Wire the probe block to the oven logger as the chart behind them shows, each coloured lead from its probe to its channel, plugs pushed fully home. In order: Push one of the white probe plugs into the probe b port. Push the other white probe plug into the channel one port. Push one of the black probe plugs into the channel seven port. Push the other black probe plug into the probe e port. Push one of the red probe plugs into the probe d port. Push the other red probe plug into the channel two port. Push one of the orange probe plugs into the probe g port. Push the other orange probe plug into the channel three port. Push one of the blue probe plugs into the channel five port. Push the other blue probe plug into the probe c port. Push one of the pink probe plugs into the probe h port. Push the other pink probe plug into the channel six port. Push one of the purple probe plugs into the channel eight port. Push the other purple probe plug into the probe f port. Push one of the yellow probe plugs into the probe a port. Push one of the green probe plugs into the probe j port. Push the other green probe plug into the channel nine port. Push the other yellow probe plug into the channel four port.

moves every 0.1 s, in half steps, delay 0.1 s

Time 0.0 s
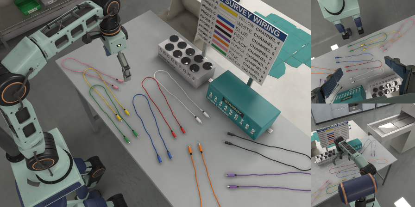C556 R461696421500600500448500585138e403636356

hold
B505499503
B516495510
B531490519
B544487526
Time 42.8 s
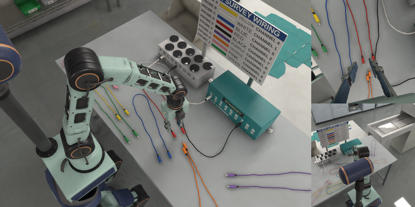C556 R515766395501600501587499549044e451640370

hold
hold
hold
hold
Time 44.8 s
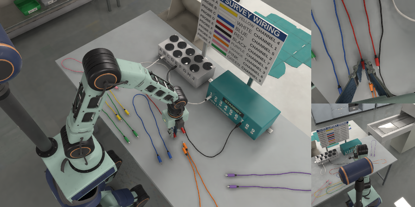C556 R515779395500600500590500544010e461644373

hold
hold
hold
R500478500
R499452504500496500500
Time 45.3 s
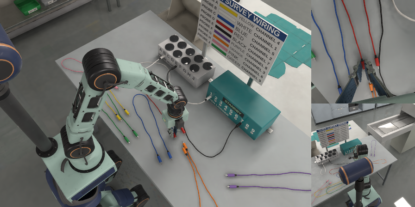C556 R515779395499600500590500544010e459643373

R496438526500484500500
R493440553500470500500
R487464579498456500500
R485488598498444500500
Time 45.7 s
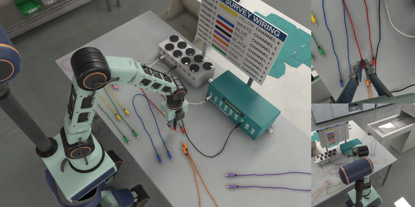C556 R514766403500600500581500558010e453641373

R485500605500442500500
R483500607502440501500
R480500604502440501500
R482500603502440500500
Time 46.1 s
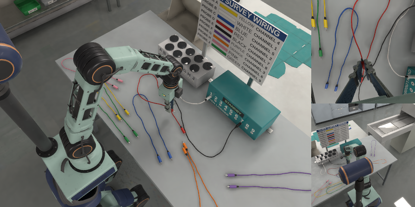C556 R510766426500600499547501588010e458644381

R483500605502440500500
R483500605502440500500
R482500603500442500500
R483498605500440500500
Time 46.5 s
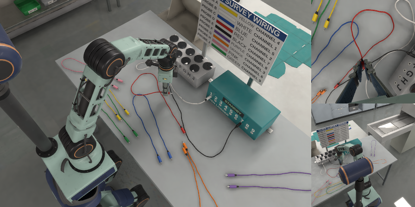C556 R506766449500600499503501600010e463650390

R483500607502440500500
R485500605502442500500
R484502603502442500500
R488506596502446500500e527550551
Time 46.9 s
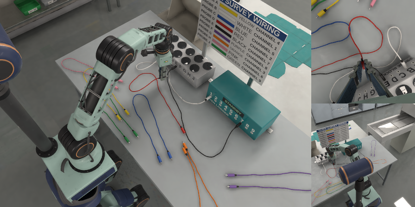C556 R502765472500600499458501591010e468659403

R503518578502462500500e527552545
R518526555502480500500
R524522537502492500500
R524510523
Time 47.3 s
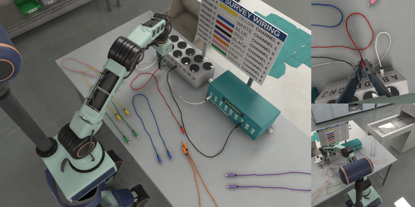C556 R503769488500600499437501577010e473670412

R515502511
hold
hold
hold
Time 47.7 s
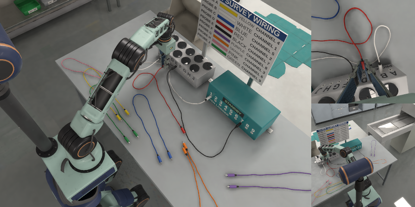C556 R506770490500600500436500577010e474672413

R506502501
R512504499
R516504498
R515502501
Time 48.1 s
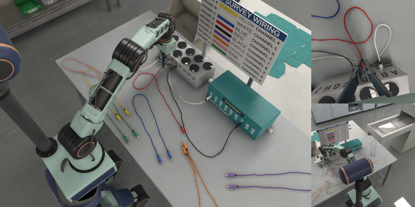C556 R508771490500600500437500577010e475673413

R511502501
R507502504
R508500506
R510500508
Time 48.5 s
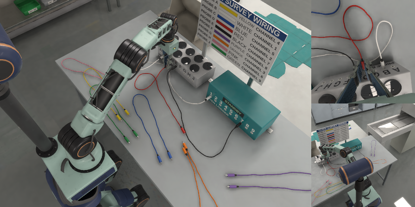C556 R510771490500600500437500577010e476675414

R513500509
R515500513502500500500
R518502514
R518502514
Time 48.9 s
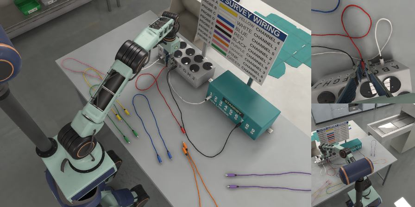C556 R512771492499600499437500577010e477678416

R521502518
R523504519
R511502510
R503502503
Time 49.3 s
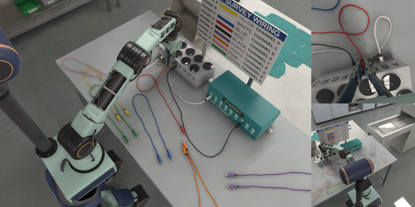C556 R513771493498600498437500577010e477680417

R502502501
R502502501
hold
hold
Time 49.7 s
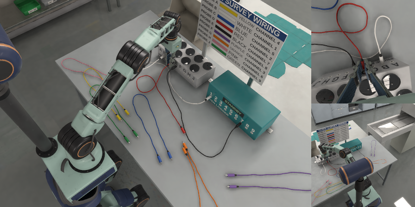C556 R513771493500600500437500577010e477678416

hold
hold
hold
hold
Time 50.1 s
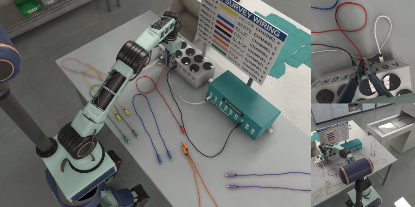C556 R513771493500600500437500577010e477678416

hold
hold
hold
R500500500500500500500
hold
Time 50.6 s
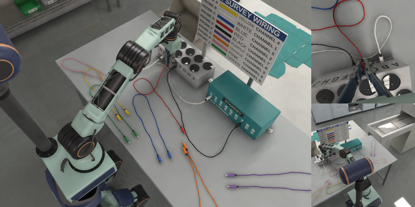C556 R513771493500600500437500577010e477678416

hold
hold
R500500500500500500510
R500500500500500500509
